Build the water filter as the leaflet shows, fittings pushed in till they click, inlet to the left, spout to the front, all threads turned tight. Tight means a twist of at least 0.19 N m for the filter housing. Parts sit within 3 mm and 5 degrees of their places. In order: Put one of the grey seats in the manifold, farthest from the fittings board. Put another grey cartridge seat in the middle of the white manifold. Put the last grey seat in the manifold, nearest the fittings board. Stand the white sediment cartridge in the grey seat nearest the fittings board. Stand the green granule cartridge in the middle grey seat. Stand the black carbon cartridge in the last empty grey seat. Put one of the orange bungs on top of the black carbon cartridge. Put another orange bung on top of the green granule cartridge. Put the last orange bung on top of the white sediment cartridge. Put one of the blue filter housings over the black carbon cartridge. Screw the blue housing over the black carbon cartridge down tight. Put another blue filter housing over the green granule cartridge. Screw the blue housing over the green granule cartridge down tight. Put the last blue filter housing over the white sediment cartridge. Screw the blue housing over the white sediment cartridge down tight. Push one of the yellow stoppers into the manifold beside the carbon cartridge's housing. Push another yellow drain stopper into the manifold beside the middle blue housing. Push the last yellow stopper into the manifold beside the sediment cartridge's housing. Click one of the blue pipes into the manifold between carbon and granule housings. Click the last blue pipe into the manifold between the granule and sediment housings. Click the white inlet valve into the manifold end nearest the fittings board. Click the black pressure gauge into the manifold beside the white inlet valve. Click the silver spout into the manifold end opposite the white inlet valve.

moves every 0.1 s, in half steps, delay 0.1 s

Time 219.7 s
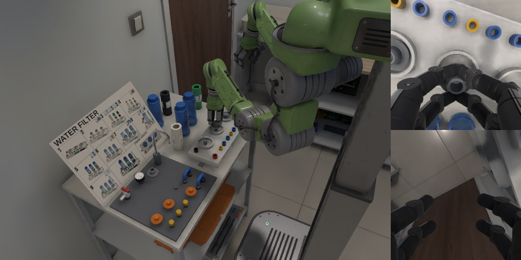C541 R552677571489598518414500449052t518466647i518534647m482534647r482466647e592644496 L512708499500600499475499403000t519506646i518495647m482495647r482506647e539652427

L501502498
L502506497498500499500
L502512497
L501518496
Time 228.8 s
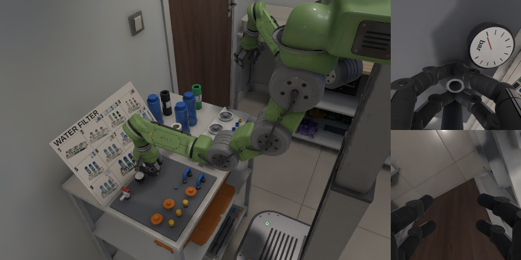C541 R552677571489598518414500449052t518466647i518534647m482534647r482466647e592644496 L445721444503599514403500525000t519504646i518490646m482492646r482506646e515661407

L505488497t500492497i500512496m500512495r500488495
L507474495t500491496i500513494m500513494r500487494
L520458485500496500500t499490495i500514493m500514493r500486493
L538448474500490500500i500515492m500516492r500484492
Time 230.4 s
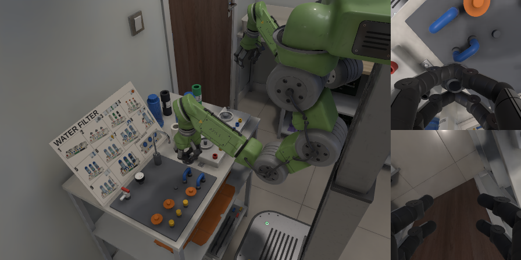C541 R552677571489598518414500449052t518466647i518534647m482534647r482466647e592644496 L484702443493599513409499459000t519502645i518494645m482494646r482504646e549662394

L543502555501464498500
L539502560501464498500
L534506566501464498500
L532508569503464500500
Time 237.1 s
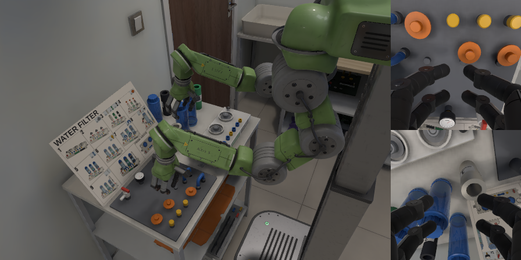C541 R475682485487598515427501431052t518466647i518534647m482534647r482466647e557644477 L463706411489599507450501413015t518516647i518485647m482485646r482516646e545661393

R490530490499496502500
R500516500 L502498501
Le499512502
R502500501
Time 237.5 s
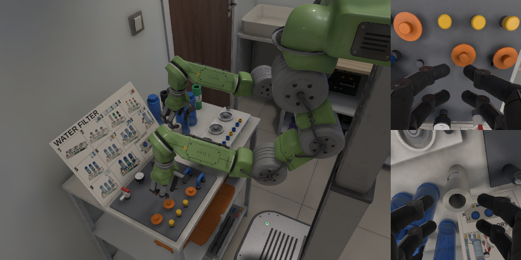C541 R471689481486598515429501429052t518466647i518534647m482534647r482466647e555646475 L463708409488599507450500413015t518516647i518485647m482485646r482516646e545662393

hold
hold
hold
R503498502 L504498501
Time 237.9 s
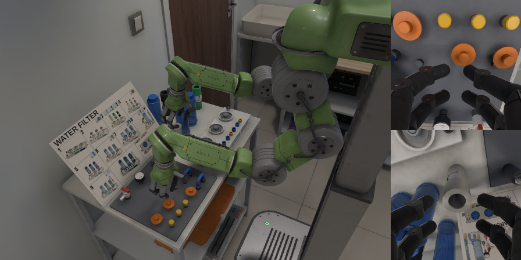C541 R471689481486598515429500429052t518466647i518534647m482534647r482466647e555646475 L462708409488599507450500413015t518516647i518485647m482485646r482516646e545662393

R505498504 L505498504
R505498504
hold
hold
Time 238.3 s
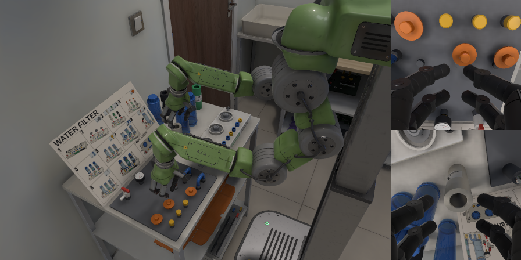C541 R471689481486598514429500429052t518466647i518534647m482534647r482466647e555646475 L463708410488599506450500413015t518516647i518485647m482485646r482516646e545662393

R503502500
R500512500
R498524499500500503500
R498538499
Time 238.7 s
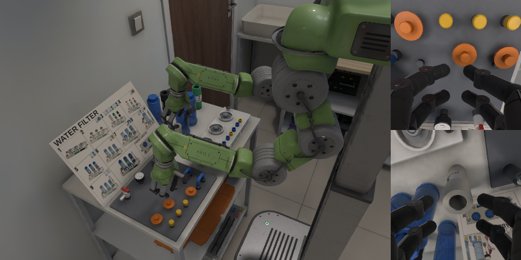C541 R471691481486598514429500429052t518466647i518534647m482534647r482466647e555647475 L463708410488599507450500413015t518516647i518485647m482485646r482516646e545662393

R500548497
R500540500
R503526500
R504512501
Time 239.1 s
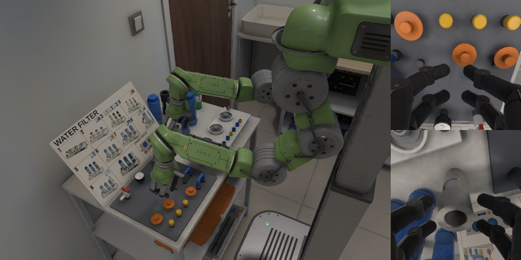C541 R470699481485598515429500429052t518466647i518534647m482534647r482466647e556650475 L463708410488599507450500413015t518516647i518485647m482485646r482516646e545662393

R504504501
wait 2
Rt500503500i500497500m500497500r500503500
Rt500505500i500495500m500495500r500505500
Rt500505500i500495500m500495500r500505500
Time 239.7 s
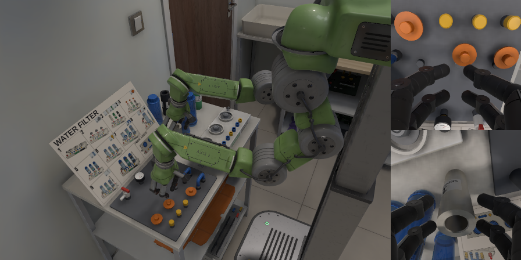C541 R470701481485598515429500429051t518467647i518534647m482534647r482466647e556651475 L463708410488599507450500413015t518516647i518485647m482485646r482516646e545662393

Rt500506500i500494500m500494500r500506500
Rt500506500i500494500m500494500r500506500
Rt500506500i500494500m500494500r500506500
Rt500506500i500494500m500494500r500506500
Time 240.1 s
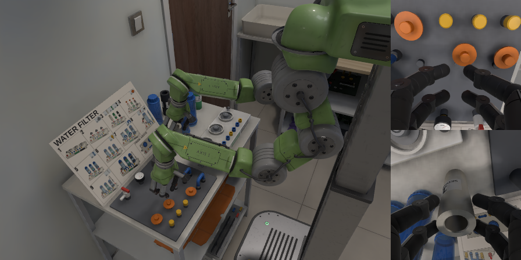C541 R470701481485598515429500429037t518474647i518527647m482527647r482473647e556651475 L463708410488599507450500413015t518516647i518485647m482485646r482516646e545662393

Rt500506500i500494500m500494500r500506500
Rt500501500i500498500m500498500r500506500
Rt500504498i500493498m500493498r500506498
Rt500509496i500487495m500487495r500512495
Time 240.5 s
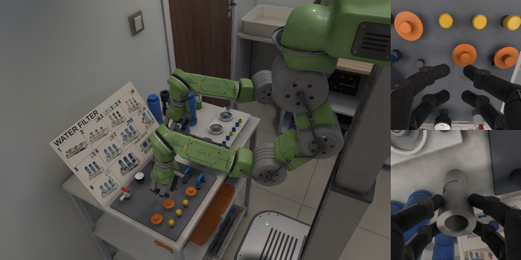C541 R470700481485598515429500429028t518478647i518523647m482523647r482478648e556651475 L463708410488599507450500413015t518516647i518485647m482485646r482516646e545662393

Rt500511496i500484494m500484494r500514494
R503496500t500508497i500488496m500488496r500511496
R503486500
R504472501500498500500
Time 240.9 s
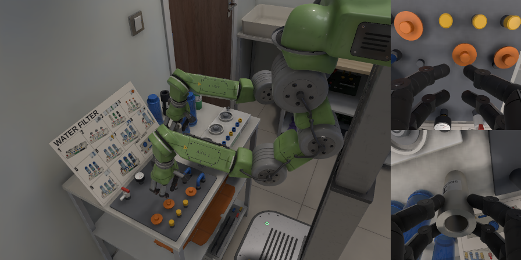C541 R470700481485598515429500429025t519480646i518521646m482521646r482480646e556651475 L463708410488599507450500413015t518516647i518485647m482485646r482516646e545662393

R516454500498494499500
R530440498498490499500
R556434494498486499500t499509497i500487496m500487496r500512496
R580442490500482497500t499510497i500485495m500486495r500514495
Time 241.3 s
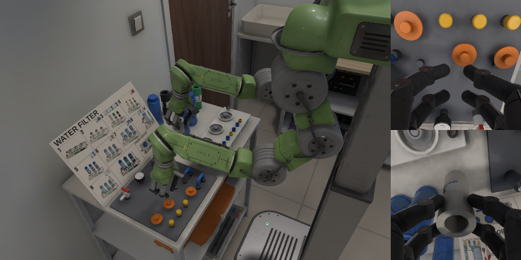C541 R474690480484598513433499425025t519480646i518521646m482521646r482480646e558649476 L463708410488599507450500413015t518516647i518485647m482485646r482516646e545662393

R591460488500482497500t500511496i500484494m500484494r500515494
R594478488500482497500
R580494490498484496500m500484495r500515495
R560504492498486496500
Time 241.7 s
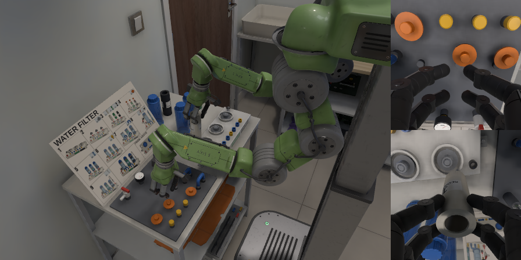C541 R493683478483598510444499417024t519480646i518521646m482520646r482480646e573650476 L463708410488599507450500413015t518516647i518485647m482485646r482516646e545662393

R537508496500490497500
R518508499500492497500
R508504499
L503498500
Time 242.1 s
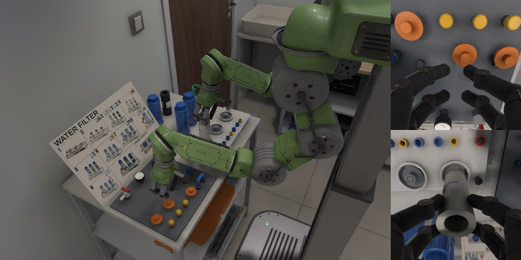C541 R499684477484598508450499413024t519480646i518521646m482520646r482480646e581652476 L463708410488599506450500413015t518516647i518485647m482485646r482516646e545662393

hold
hold
hold
R503508500
R504518501
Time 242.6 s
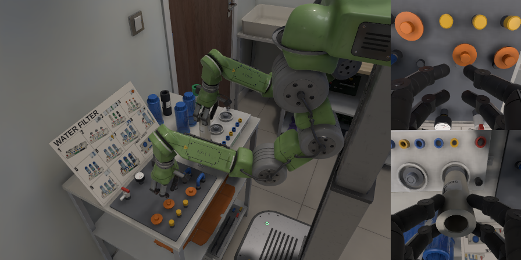C541 R500684476484598508450499413024t519480646i518521646m482520646r482480646e581652476 L463708410488599507450500413015t518516647i518485647m482485646r482516646e545662393

R504524501502500501500
R502524501
R503522500
R503518500
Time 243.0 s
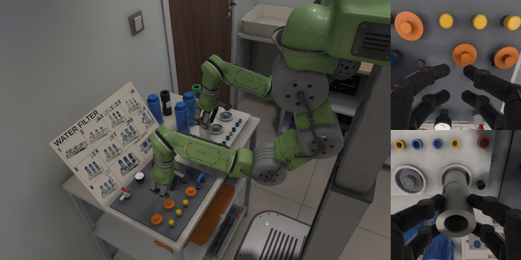C541 R500690477484598509450500413024t519480646i518521646m482520646r482480646e582654476 L463708410488599506450500413015t518516647i518485647m482485646r482516646e545662393

R502510501
hold
hold
hold
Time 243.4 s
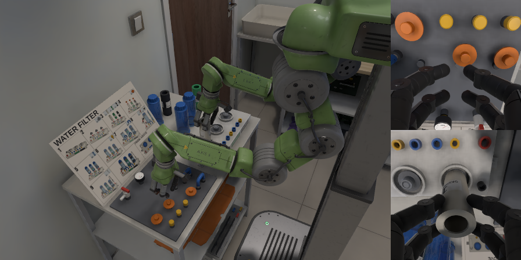C541 R500691477483598509450500413024t519480646i518521646m482520646r482480646e583655476 L463708410488599507450500413015t518516647i518485647m482485646r482516646e545662393

R502498501
hold
hold
R503500500
hold
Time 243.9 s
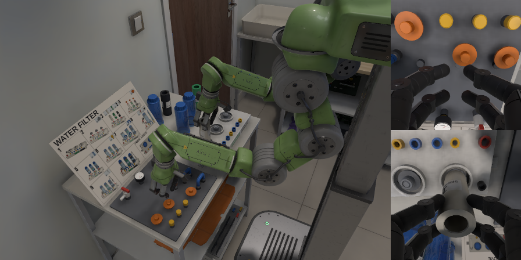C541 R499691477484598509450500413024t519480646i518521646m482520646r482480646e582655476 L463708410488599506450500413015t518516647i518485647m482485646r482516646e545662393

Rt499507498i501489497m501489497r501511497
R503502500t500502499i500497499m500497499r500503499
R503504500t500499500i500501500m500501500r500499500
Rt500499500i500501500m500501500r500499500
Rt500498500i500502500m500502500r500499500
Rt500498500i500502500m500502500r500498500
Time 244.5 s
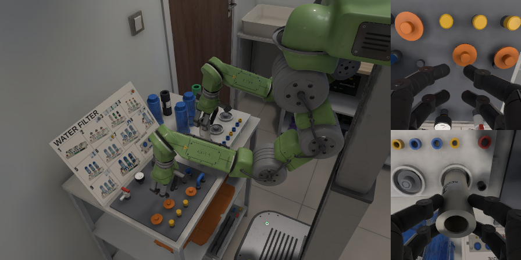C541 R500691477483598509450500413028t519479646i518522646m482522646r482478646e583655476 L463708410488599507450500413015t518516647i518485647m482485646r482516646e545662393

Rt500493500i500506500m500506500r500494500
Rt500491500i500509500m500509500r500489500
R503498500t499493500i500507500r500492500
Rr500496500
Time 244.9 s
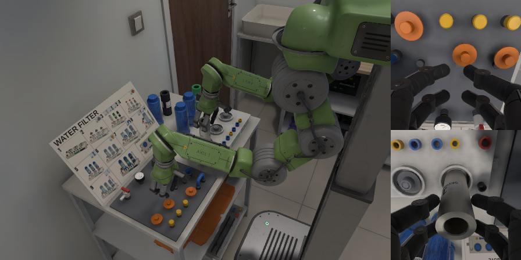C541 R500692477484598509450500413044t519470646i518530646m482529646r482470646e583655476 L463708410488599507450500413015t518516647i518485647m482485646r482516646e545662393

hold
hold
R503494500
R503482500
R502470501
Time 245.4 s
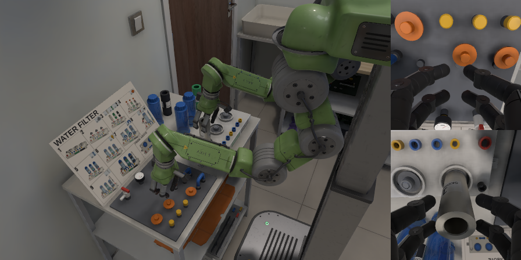C541 R500691477484598509450500413047t518468646i518532646m482532646r482468646e583655476 L463708410488599506450500413015t518516647i518485647m482485646r482516646e545662393

R501456508
R500448523
R498452554
R494460582
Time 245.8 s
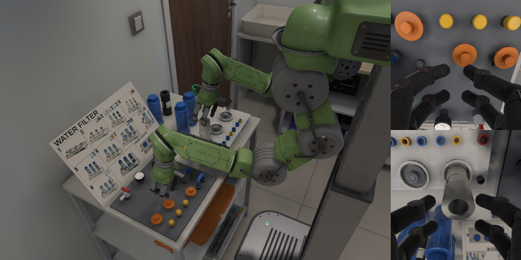C541 R499683479483598509450499413047t518468646i518532646m482532646r482468646e581651477 L463708410488599507450500413015t518516647i518485647m482485646r482516646e545662393

R491472598
R489482607502500501500
R491492611
R491498611
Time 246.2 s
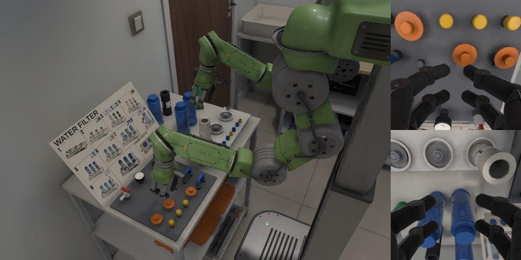C541 R497676501483598509450499413047t518468646i518532646m482532646r482468646e576647483 L463708410488599507450500413015t518516647i518485647m482485646r482516646e545662393

R491502608
R489506609
R491512608
R489518607503500502500
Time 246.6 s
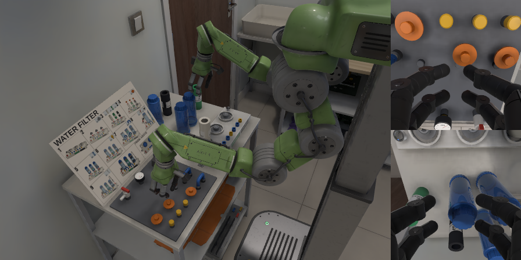C541 R495677522483598509450499413047t518468646i518532646m482532646r482468646e571646490 L463708410488599507450500413015t518516647i518485647m482485646r482516646e545662393

R490524605e477496545
R491528598e479492542
R494532582503502502500
R495534560
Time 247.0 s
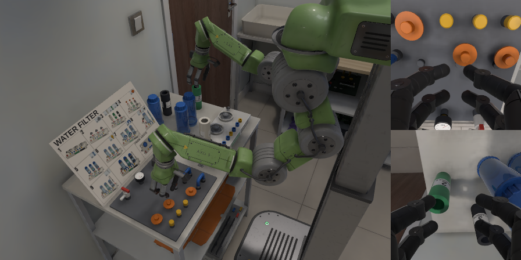C541 R493682544483598509450499413047t518468646i518532646m482532646r482468646e566644500 L463708410488599507450500413015t518516647i518485647m482485646r482516646e545662393

R497530533
R500522513
R502510501
R501502498
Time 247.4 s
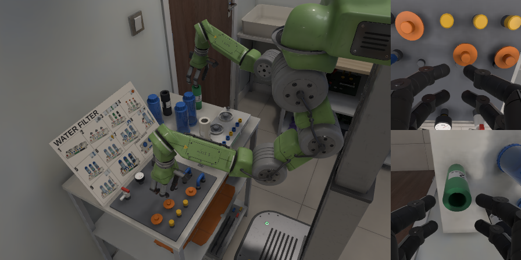C541 R492689554483598510450500414047t518468646i518532646m482532646r482468646e565645504 L463708410488599506450500413015t518516647i518485647m482485646r482516646e545662393

hold
hold
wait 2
R500500497
hold
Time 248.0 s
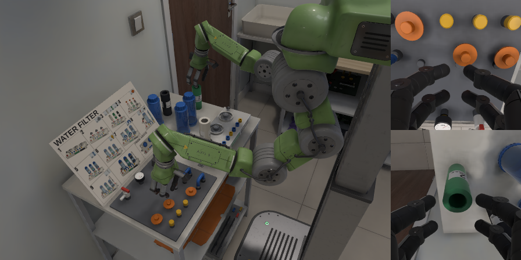C541 R492689554482598510450500414047t518468646i518532646m482532646r482468646e565646504 L463708410488599506450500413015t518516647i518485647m482485646r482516646e545662393

hold
R501500498t500499500i500501500m500501500r500499500
R501510498t500498500i500502500m500502500r500498500
R501524498
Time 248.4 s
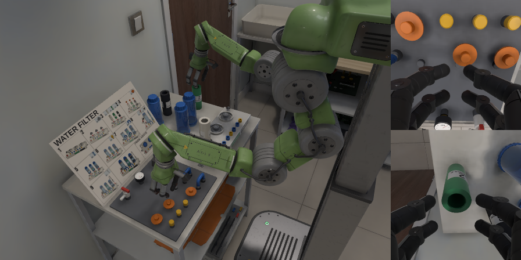C541 R492690553482598510450500414048t518468646i518532646m482533646r482468646e565646503 L463708410488599506450500413015t518516647i518485647m482485646r482516646e545662393

R501538498
R501546498
R501538498502498501500
R501524498
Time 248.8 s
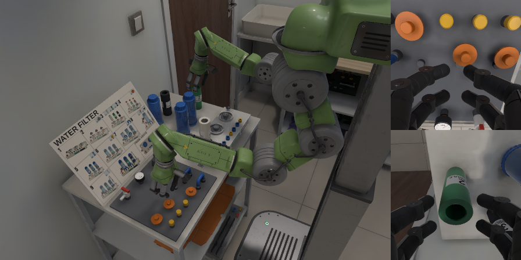C541 R492697553483598510450500414051t518467646i518533646m482534646r482466646e565649503 L463708410488599506450500413015t518516647i518485647m482485646r482516646e545662393

hold
hold
hold
R503500500
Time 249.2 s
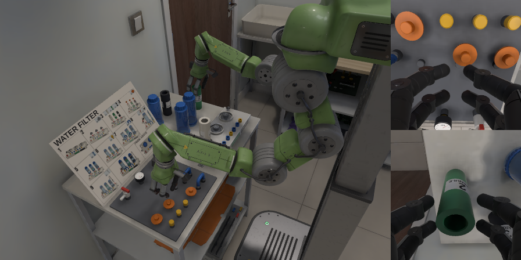C541 R492700553482598511450500413051t518467646i518534646m482534646r482466646e566650503 L463708410488599506450500413015t518516647i518485647m482485646r482516646e545662393

Rt500502500i500498500m500498500r500502500
Rt500504500i500495500m500495500r500505500
hold
Rt500504500i500495500m500495500r500505500
Rt500504500i500495500m500495500r500505500
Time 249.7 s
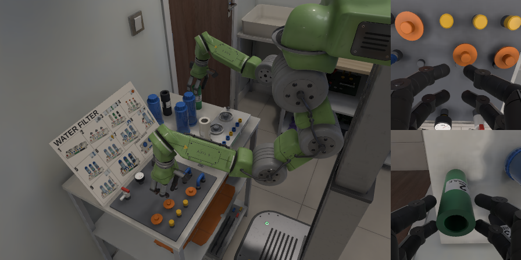C541 R492700553482598511450500413044t518470646i518530646m482530646r482470646e566650502 L463708410488599506450500413015t518516647i518485647m482485646r482516646e545662393

Rt500504500i500495500m500495500r500505500
Rt500504500i500496500m500495500r500505500
Rt500504500i500496500m500495500r500505500
Rt500504500i500496500m500496500r500504500
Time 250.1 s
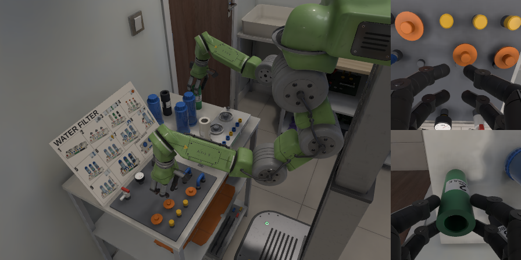C541 R492700553482598511450500413034t518475646i518524646m482525646r482476646e566650502 L463708410488599506450500413015t518516647i518485647m482485646r482516646e545662393

Rt500504500i500496500m500499500r500499500
Rt500499500i500499500m500499500r500501500
Rt500504499i500493498m500492498r500508498
Rt500508497i500488496m500487496r500514496
hold
R501496498
R501486498m500488496
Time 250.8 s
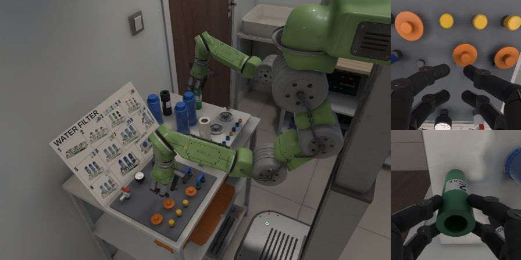C541 R492701553482598511450500413026t518479646i518521646m482522646r482478646e566650503 L463708410488599506450500413015t518516647i518485647m482485646r482516646e545662393

R504472495
R512454482t500507498i500489496r500513496
R523442462498500499500i500488496m500487496
R534442438t500509497i500487495m500486495r500515495 L504498498502500501500
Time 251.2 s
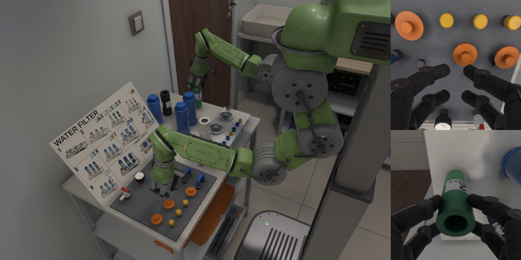C541 R492696552482598511450500413026t518479646i518521646m482521646r482478646e566649502 L463708410488599506450500413015t518516647i518485647m482485646r482516646e545662393

R542452418t500510497i500485495m500484495r500517494
R544464407 L501500498
R542472403
R539480400498502496500
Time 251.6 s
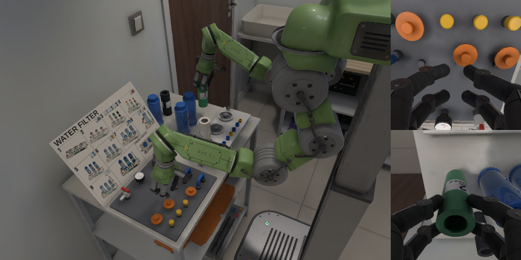C541 R501685533482598511450500413026t519479646i518520646m482521646r482479646e577650490 L463708410488599507450500413015t518516647i518485647m482485646r482516646e545662393

R537484399
R536490398497500498500
R534494399 L503498500
R529500413497500498500
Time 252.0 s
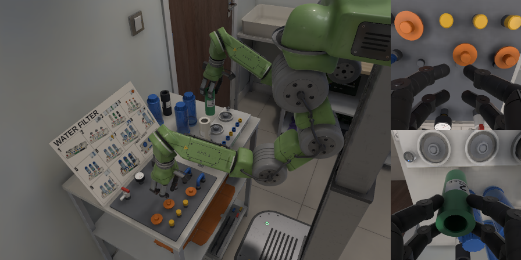C541 R508682515483598511450501414025t519479646i518520646m482521646r482479646e585651484 L463708410488599507450500413015t518516647i518485647m482485646r482516646e545662393

R523506429
R515510453
R507512475
hold
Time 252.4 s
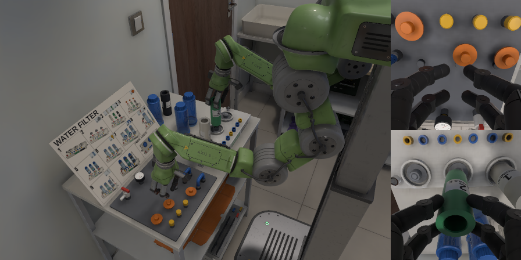C541 R512683499484598510450500414025t519479646i518520646m482521646r482479646e591652480 L463708410488599507450500413015t518516647i518485647m482485646r482516646e545662393

R502502497498500499500
hold
hold
R503500500502500501500
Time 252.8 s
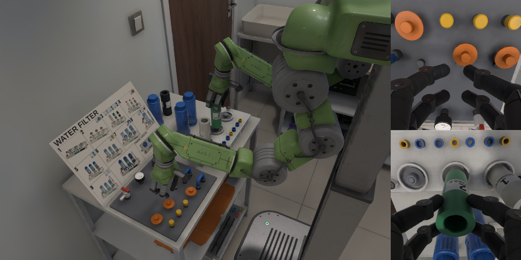C541 R512684498485598509450500414025t519479646i518520646m482521646r482479646e592653479 L463708410488599507450500413015t518516647i518485647m482485646r482516646e545662393

R504502498503500502500
R504508498502500504500
R504516498e512508497
R503520500502500501500e510506497
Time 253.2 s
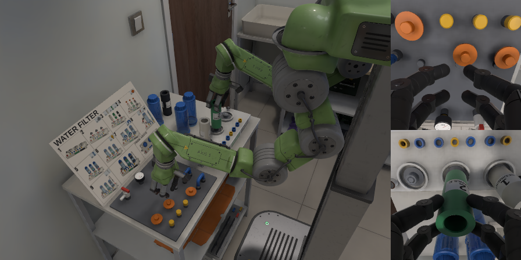C541 R512685498483598510450500414025t519479646i518520646m482521646r482479646e593654479 L463708410488599507450500413015t518516647i518485647m482485646r482516646e545662393

R503522500e508506499
R503520500
R503516500
hold
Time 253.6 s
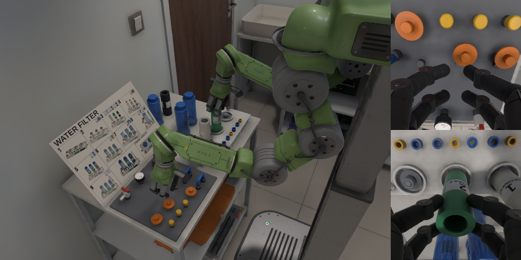C541 R512690498483598511450501414025t519479646i518520646m482521646r482479646e595655479 L463708410488599507450500413015t518516647i518485647m482485646r482516646e545662393

R503502500
hold
hold
R503498500
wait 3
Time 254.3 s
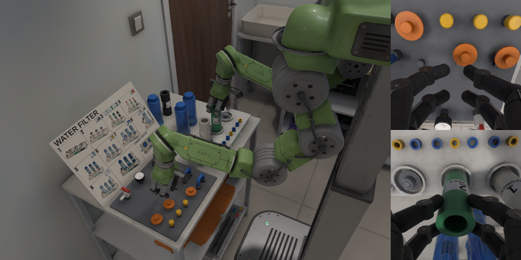C541 R512691498483598511450501414025t519479646i518520646m482521646r482479646e595656479 L463708410488599507450500413015t518516647i518485647m482485646r482516646e545662393

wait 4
Rt500507498i501490497m501489496r501512496
R503500500t500502499i500497499m500497499r500504499
R502502501t500499500i500501500m500501500r500499500
Rt500499500i500501500m500501500r500499500
Rt500498500i500501500m500501500r500498500
Rt500497500i500502500m500502500r500498500
Rt500493500i500507500m500507500r500493500
Rt500493500i500510500m500509500r500492500
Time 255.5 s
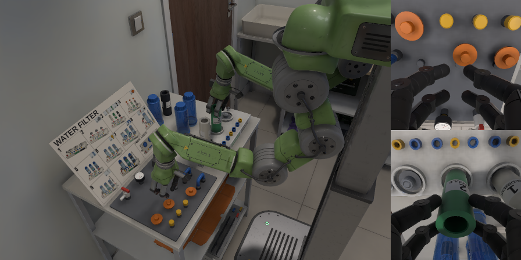C541 R512691498483598511450501414033t519475646i518524646m482524646r482475647e595656479 L463708410488599507450500413015t518516647i518485647m482485646r482516646e545662393

Rt500495500i500507500m500507500
Rt500497500m500503500
hold
hold
R501494498
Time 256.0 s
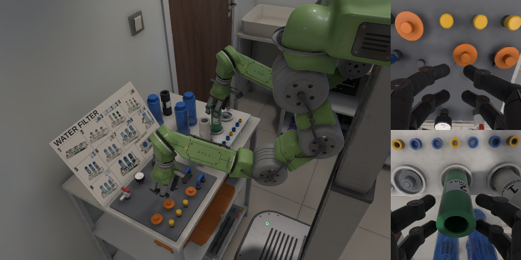C541 R512691498483598511450501414048t519468646i518532646m482532647r482468647e595656479 L463708410488599507450500413015t518516647i518485647m482485646r482516646e545662393

R501484498
R502470501
R496456505500496503500
R486450512502494504500
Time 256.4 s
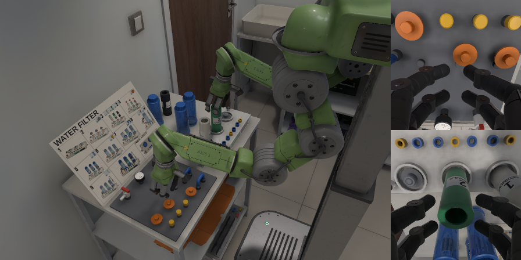C541 R512685498482598511451500413048t519468646i518532646m482532647r482468647e593654479 L463708410488599507450500413015t518516647i518485647m482485646r482516646e545662393

R463454530503492505500
R441460548504490508500
R426472561504490508500
R418484565504490508500
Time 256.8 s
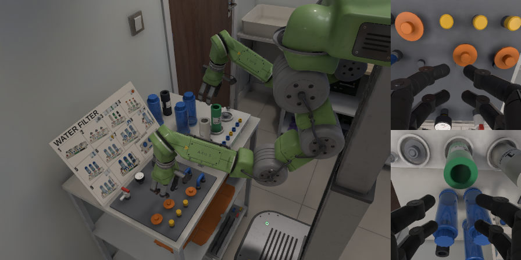C541 R502678506477597512456500410048t519468646i518532646m482532647r482468647e586651481 L463708410488599507450500413015t518516647i518485647m482485646r482516646e545662393

R416492566504492508500
R418496565502492507500
R419502563502492507500
R419508566504492508500
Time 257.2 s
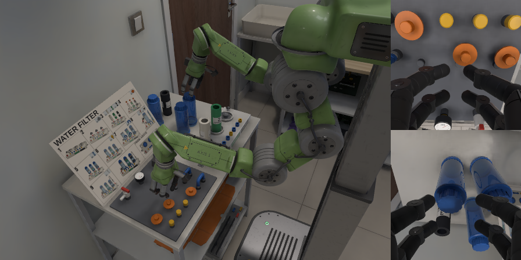C541 R484677520473596512462500408048t519468646i518532646m482532647r482468647e570648488 L463708410488599507450500413015t518516647i518485647m482485646r482516646e545662393

R419514566503492510500
R419518563503492510500
R422524563503492510500
R428530558504492511500
